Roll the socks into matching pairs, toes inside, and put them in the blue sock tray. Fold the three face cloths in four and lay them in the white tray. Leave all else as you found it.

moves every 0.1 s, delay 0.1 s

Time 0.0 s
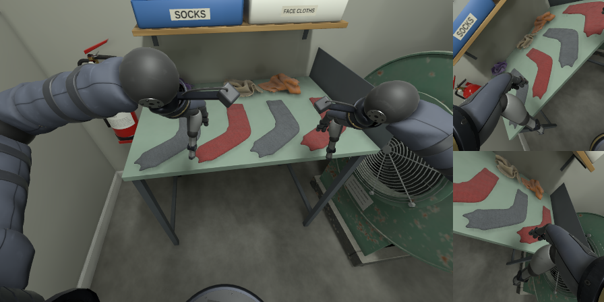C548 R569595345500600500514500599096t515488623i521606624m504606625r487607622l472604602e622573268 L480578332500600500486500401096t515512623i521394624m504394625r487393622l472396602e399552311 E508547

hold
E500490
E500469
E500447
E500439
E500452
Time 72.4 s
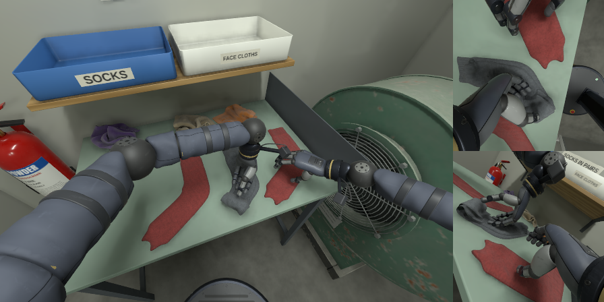C549 R550637342461588526427453550062t515508624i521585625m504585625r488586622l472588609e629580257 L511641326467568435469427439058t515491624i521417626m504419625r487418622l471417611e446580311 E500549

L500499502509500495500m501492499
L499499501512500494500i500497499m501494499e480496501
L499499499513500493500i500498500m500496500r500499500
L499499498513500493500
L498500496513500493500i500501500m500502501
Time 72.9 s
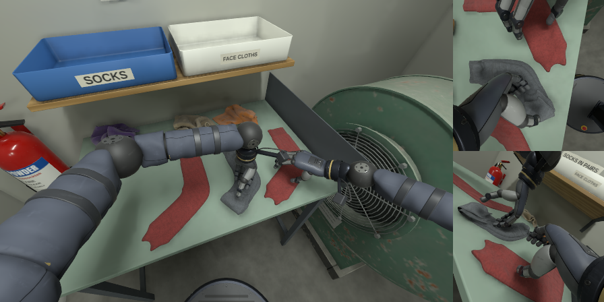C549 R550638342461588526427453550062t515508624i521585625m504585625r488586622l472588609e629580257 L511641327474582450463443427067t515493624i521412625m504409624r488413621l472411609e436580311 E500549

L498500496513500493500i500502500m500504500
L498500495513500493500m500504500
L498500495513500493500
L497501495513500493500
L496502494513500494500
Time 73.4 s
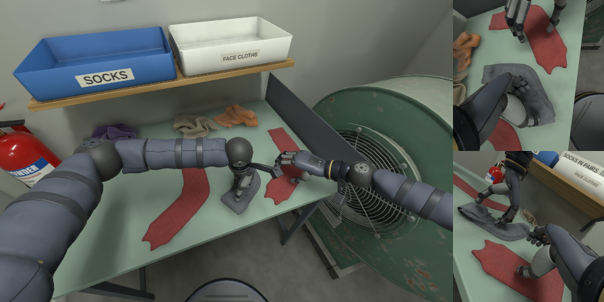C549 R550638342461588526427453550062t515508624i521585625m504585625r488586622l472588609e629580257 L511642325486595472457468416064t515493624i521414625m504413625r488413621l472411609e425581309 E500549

L496503493513500494500
L497503494513500493500
L497504494513500493500e486508493
L497504495513500493500e488508493
L498504496512500494500
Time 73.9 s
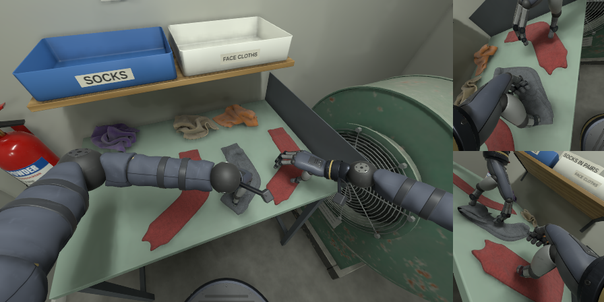C549 R550637342461588526427453550062t515508624i521585625m504585625r488586622l472588609e629580257 L509644323499600498454498411064t515493624i521414625m504413625r488413621l472411609e418585306 E500549

L500502498507500496500
L500501500
hold
L500500500500500500500
hold
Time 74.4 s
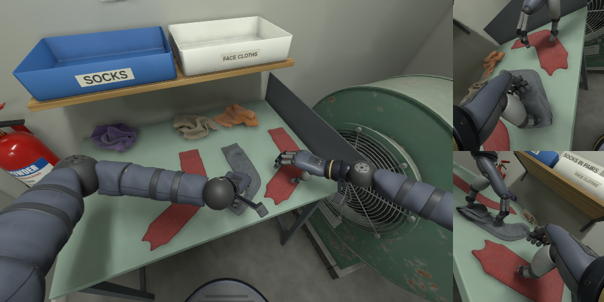C549 R550637342461588526427453550062t515508624i521585625m504585625r488586622l472588609e629580257 L510644323503600505455505411064t515493624i521414625m504413625r488413621l472411609e416587304 E500549

hold
Lt500498500i500502500r500501500l500501500
L499496499t500494500i500506500m500505500r500505500l500506500
L499492499
L498490498501500500500t500495500i500506500r500505500l500505500
L497491497t500496500m500505500r500504500l500503500
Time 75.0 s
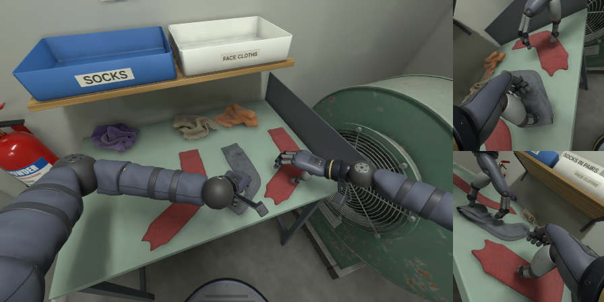C549 R550637342461588526427453550062t515508624i521585625m504585625r488586622l472588609e629580257 L509641322503600505455506411054t515487624i521420625m504418625r488418621l472417609e416587304 E500549

L495495493502500499500t500496500m500501500r500506500l500504500
L493499488503500498500t501487499i500506500m500503500r500505500l500504500
L491503485503500498500t500498500i500502500m500501500
L491503484503500498500t500503500i500499500r500498500l500498500
L492504486503500499500e493504495
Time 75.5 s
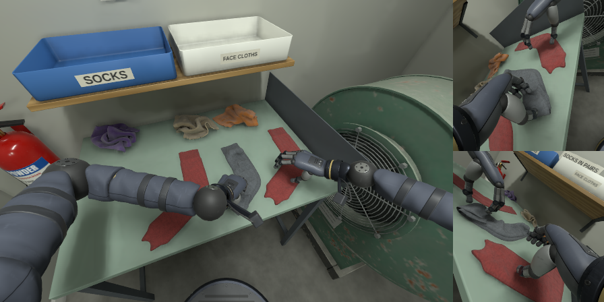C549 R550637342461588526427453550062t515508624i521585625m504585625r488586622l472588609e629580257 L505641316506599510455512412046t515483624i521423625m504421625r488423622l472421609e411589301 E500549

L494506490502500499500
L497509494500500500500t500501500
L498513496498500501500
L499512498
L500509499499500501500
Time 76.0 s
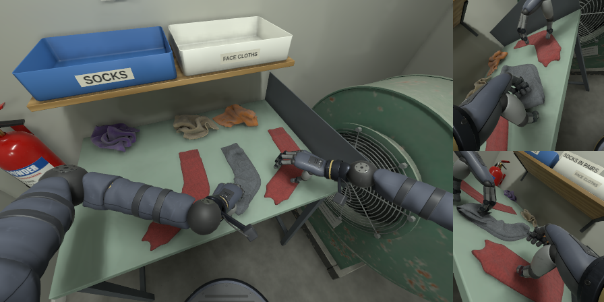C549 R550637342461588526427453550062t515508624i521585625m504585625r488586622l472588609e629580257 L504646313505599510455512412049t515485624i521422625m504421625r488421622l472419609e410591299 E500549

L500505499
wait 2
Lm500501501
hold
L500500501499500500500t500495500i500505500m500505500r500505500l500505500
L501500503497500501500m500505500
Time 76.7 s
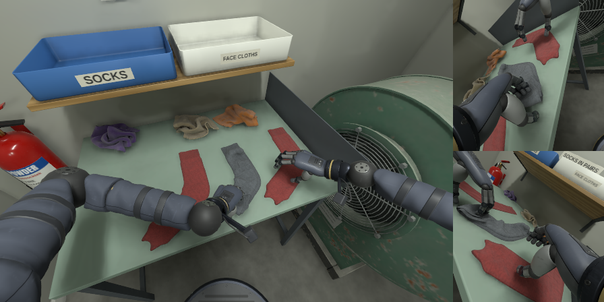C549 R550637342461588526427453550062t515508624i521585625m504585625r488586622l472588609e629580257 L504647313505599509455510411045t515483624i521424625m504423625r488423622l472422609e410592299 E500549

L502499504497500502500m500505500r500505500l500505500
L503499504497500502500t500496500i500504500m500505500r500505500l500505500
L502500504496500502500i500504500m500505500r500505500l500505500
L502500504495500502500t500497500i500504500m500505500r500505500l500505500
L502499504495500502500t500497500i500504500m500505500r500505500l500505500
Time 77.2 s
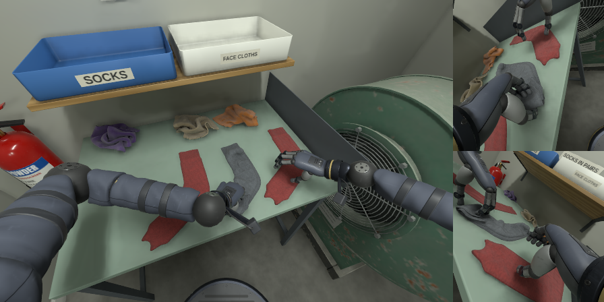C549 R550637342461588526427453550062t515508624i521585625m504585625r488586622l472588609e629580257 L505646315501600503455503411033t515478624i521430625m504430625r488430622l472429609e412590302 E500549

L502499504494500503500t500496500i500503500m500505500r500505500l501505500
L502500504494500503500i500503500m500505500r500505500l501505500
L502500504494500503500t500496500i500503500m500505500r500505500l500505500e506491507
L502499504494500503500t500496500i500503500m500505500r500505500l500505500
L502499504494500503500t499496500i500503501m500505500r500505500l500505500
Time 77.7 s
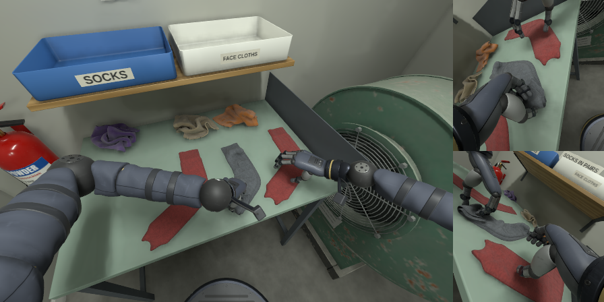C549 R550637342461588526427453550062t515508624i521585625m504585625r488586622l472588609e629580257 L506646317496600492455491411022t516473624i521436625m504437625r488438622l472436609e415586305 E500549

L502499504494500503500t499496500i500503501m500505500r500505500l500505500
L502499504494500503500t500496500i500503500m500505500r500505500l500505500
L502499504494500503500t500495500i500505500m500505500r500505500l500505500
L502499504494500503500t500495500i500505500m500505500r500505500l500505500
L502499504495500503500t500495500m500505500r500505500l500505500
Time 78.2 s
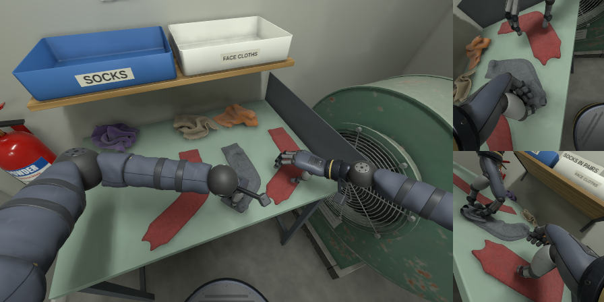C549 R550637342461588526427453550062t515508624i521585625m504585625r488586622l472588609e629580257 L507645318491598481456479413010t515468625i521442625m504444625r488446622l472444609e419583307 E500549

Lt500494500i500505500m500505500r500505500l500505500
Lt500494500i500505500m500506500r500505500l500505500
Lt499493500i500505500m500506500r500505500
Lt499492499i500506499m500506499
Lt499496499i500507499
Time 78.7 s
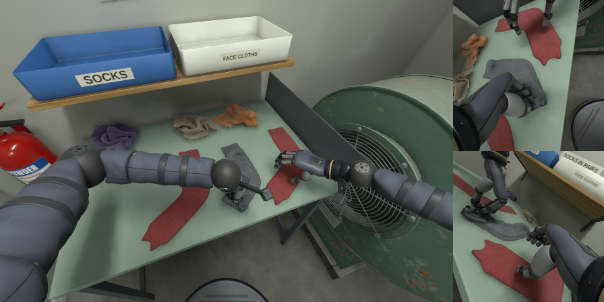C549 R550637342461588526427453550062t515508624i521585625m504585625r488586622l472588609e629580257 L507645319489597479456476413002t515465626i521447626m504450627r488453622l472450609e420583307 E500549

Lt500488496m500505497
Lt502473490i499513495m501509496
Lt504459481i498518491m502512493
Lt505456477i498521489m502513492
L500498501497500501500t504456477
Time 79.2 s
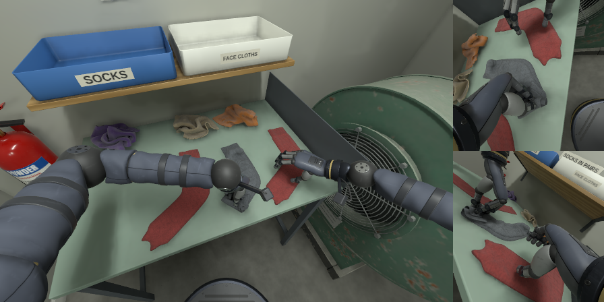C549 R550637342461588526427453550062t515508624i521585625m504585625r488586622l472588609e629580257 L507645319489597479456476413000t516462625i521447626m502453625r488454622l472451609e420583307 E500549

L501494503494500503500m503511494
L502490505491500505500
L503488505489500506500
L503488506488500506500
L504489507487500507500
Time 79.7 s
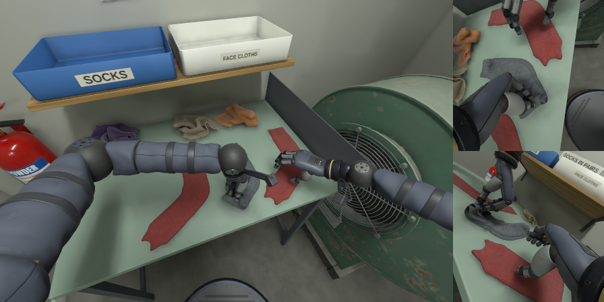C549 R550637342461588526427453550062t515508624i521585625m504585625r488586622l472588609e629580257 L507639321480590461459456420000t516461625i521446626m504452626r488454622l472451609e426579310 E500549

L504491508486500507500
L504493508485500507500
L504494507488500506500
L503496505492500504500
L501498502496500502500
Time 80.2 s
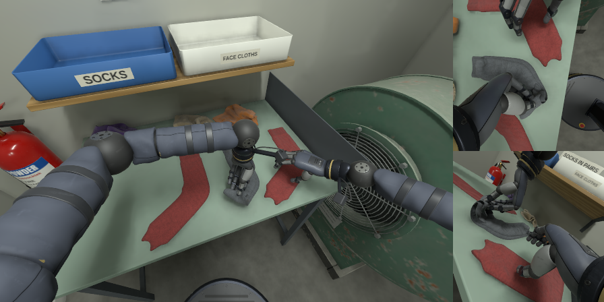C549 R550637342461588526427453550062t515508624i521585625m504585625r488586622l472588609e629580257 L509636323472578444465437431000t516461625i521446626m504452626r488454622l472451609e436577312 E500549

hold
hold
hold
hold
L501500503498500501500
L503501506496500502500
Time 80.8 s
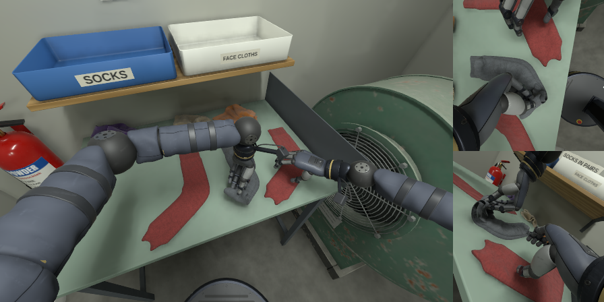C549 R550637342461588526427453550062t515508624i521585625m504585625r488586622l472588609e629580257 L509636324471576442465435432000t516461625i521446626m504452626r488454622l472451609e437577312 E500549

L505501508494500504500e518496501
L506501509492501504500e523496501
L505502511492500504500
L505503511493500504500
L505505510494500504500
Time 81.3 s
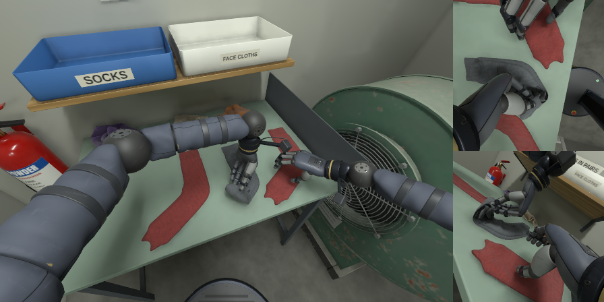C549 R550638342461588526427453550062t515508624i521585625m504585625r488586622l472588609e629580257 L512637329466566433470424442000t516461625i521446626m504452626r488454622l472451609e449576312 E500549

L505507509494500503500
L504508508495500502500
L504507508497500502500
L504507508498500501500
L504507507499500501500
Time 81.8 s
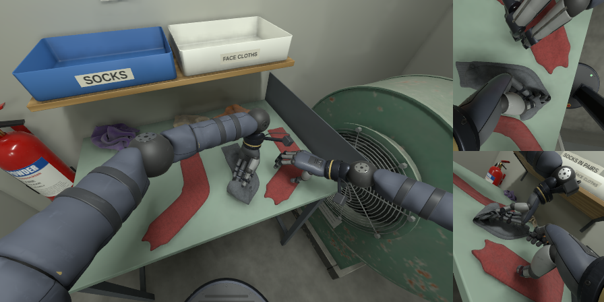C549 R550638342461588526427453550062t515508624i521585625m504585625r488586622l472588609e629580257 L514640333463559428473419448000t516461625i521446626m504452626r488454622l472451609e461577310 E500549

L502507505
L501505503
L500502502500500500500
hold
L500500500
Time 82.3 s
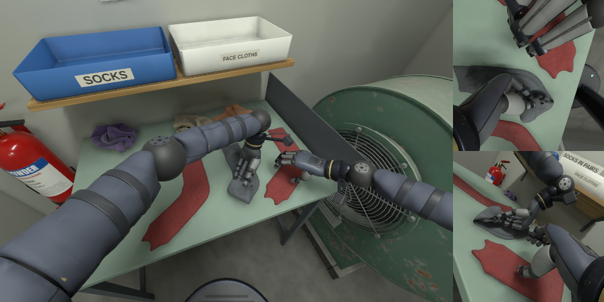C549 R550638342461588526427453550062t515508624i521585625m504585625r488586622l472588609e629580257 L515642335463558427474418449000t516461625i521446626m504452626r488454622l472451609e465577309 E500549

hold
hold
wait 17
L499499497503500499500
L497498493506500497500
L495497489510500495500
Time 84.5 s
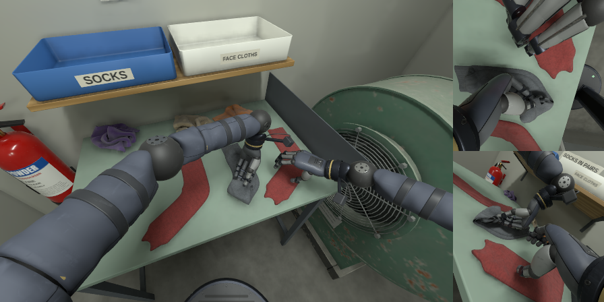C549 R550638342461588526427453550062t515508624i521585625m504585625r488586622l472588609e629580257 L514642334464562430472421445000t516461625i521446626m504452626r488454622l472451609e459578310 E500549

L494497487512500493500
L494497487514500492500e459496506
L495499488515500492500e463497503
L496500490515500492500
L496502490515500492500
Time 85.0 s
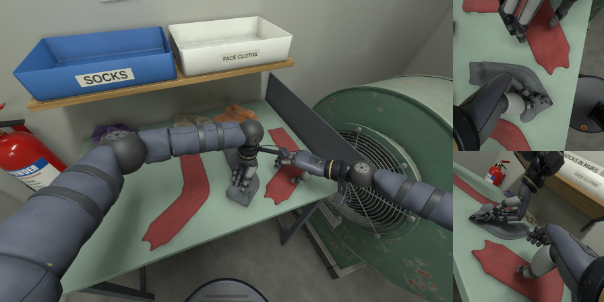C549 R550638342461588526427453550062t515508624i521585625m504585625r488586622l472588609e629580257 L512642328474582449463443427000t516461625i521446626m504452626r488454622l472451609e438577312 E500549

L496502491515500492500
L496502492515500492500t504460478
L496503493515500492500
L497504494514500492500
L498503495512500494500
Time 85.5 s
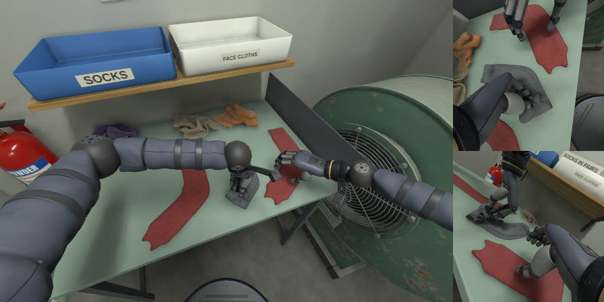C549 R550638342461588526427453550062t515508624i521585625m504585625r488586622l472588609e629580257 L511644325488596476456473414000t516460625i521446627m504452626r488454622l472451609e426579310 E500549

L498502497508500496500i498525488
L499501499504500498500
hold
hold
L500501499
L500499499498500501500
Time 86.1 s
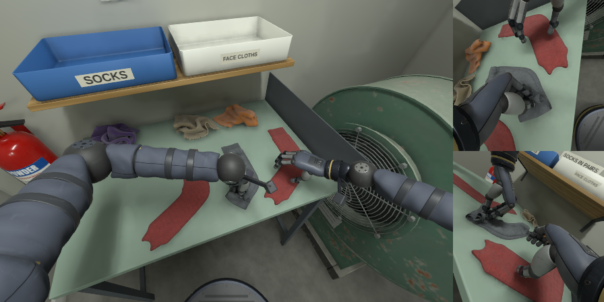C549 R550638342461588526427453550062t515508624i521585625m504585625r488586622l472588609e629580257 L510644325490598482456479413000t517460625i522446627m504452626r488454622l472451609e423581309 E500549

L500496500495500502500e505492504
L500493501491500505500
L501491502487500507500
L501491501484500508500
L501493500484500508500
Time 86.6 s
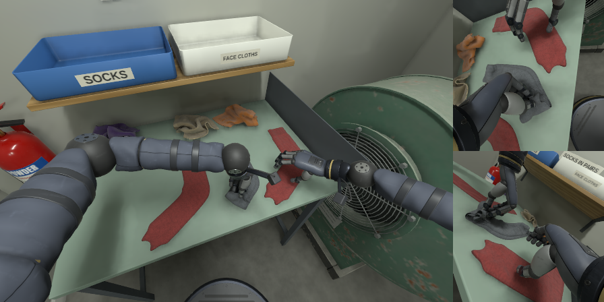C549 R550637342461588526427453550062t515508624i521585625m504585625r488586622l472588609e629580257 L510640324481591464459459419000t517460625i522446627m504452626r488454622l472451609e429576312 E500549

L500495499484500508500
L499497498484500508500
L499498498484500508500
L499499498484500508500
L500501500485501508500
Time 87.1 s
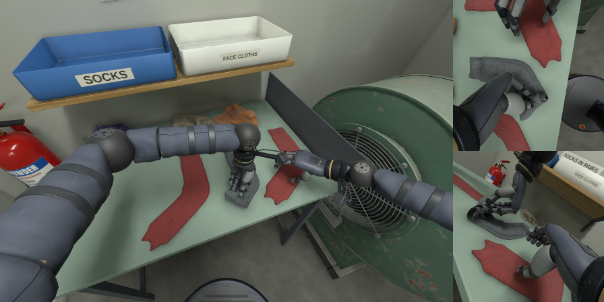C549 R550637342461588526427453550062t515508624i521585625m504585625r488586622l472588609e629580257 L510638323470575441466434433000t517460625i522446627m504452626r488454622l472451609e439576313 E500549

L501503501486501507500
L503506504489500506500
L504508507492500505500
L504508509495500503500
L504507509
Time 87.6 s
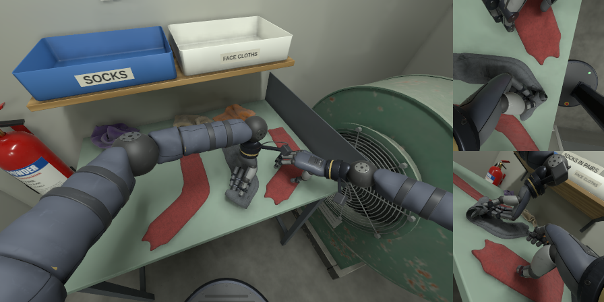C549 R550637342461588526427453550062t515508624i521585625m504585625r488586622l472588609e629580257 L511641325462557427474418450000t517460625i522446627m504452626r488454622l472451609e452578311 E500549

L504505509502500499500
L505504509506500497500
L504503509510500495500
L503502507514500493500e480495504
L501501504516500492500e473495504
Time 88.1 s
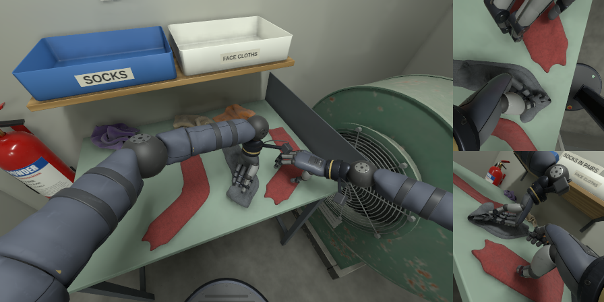C549 R550637342461588526427453550062t515508624i521585625m504585625r488586622l472588609e629580257 L513643329466566433470425442000t517460625i522446627m504452626r488454622l472451609e450577312 E500549

L500500501516500492500e472496503
L500500500516500492500
L500500499516500492500
L499500498514500492500
L499500498510500494500
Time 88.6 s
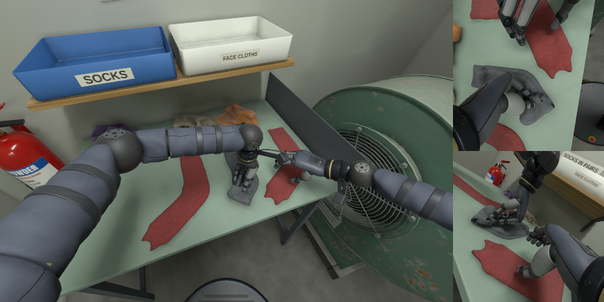C549 R550637342461588526427453550062t515508624i521585625m504585625r488586622l472588609e629580257 L514644331477587456460450423000t517460625i522446627m504452626r488454622l472451609e437576312 E500549

L499500499506499496500
hold
L500500500500500500500
hold
hold
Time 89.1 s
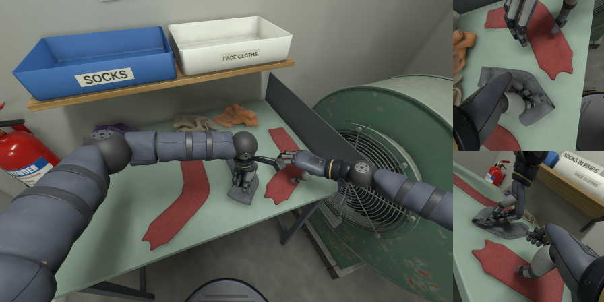C549 R550637342461588526427453550062t515508624i521585625m504585625r488586622l472588609e629580257 L514644331481591462459458419000t517460625i522445627m504452626r488454622l472451609e434576312 E500549

L502502502502500499500t503462479i497525489m501511493r500499500
L504504503504500498500t501476488i498513494m500501497r499491501l498493502
L504503502504500498500t499505498i499491499m499483500r499477502l497477502
L502501500504500498500t498528500i499480499m499471500r499468501l500469500
L500500501507500496500t498534501i500477499m500469500r500477499
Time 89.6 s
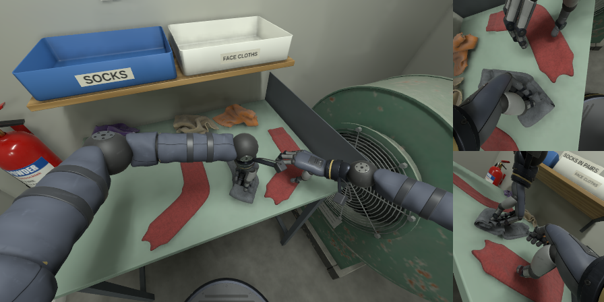C549 R550637342461588526427453550062t515508624i521585625m504585625r488586622l472588609e629580257 L515645332483593467458463417002t517459623i521441626m503443626r487439623l469437612e434577312 E500549

L500500501509500495500t499533499i500478499m501480499r501489498l502487498
L500500501510500494500t499521497m501489499r501493498l502493499
L500500501511500495500t500503499i500491499m500494499e490501498
L501499502511500495500t500495501r500496500
L501498502510500495500m500499500
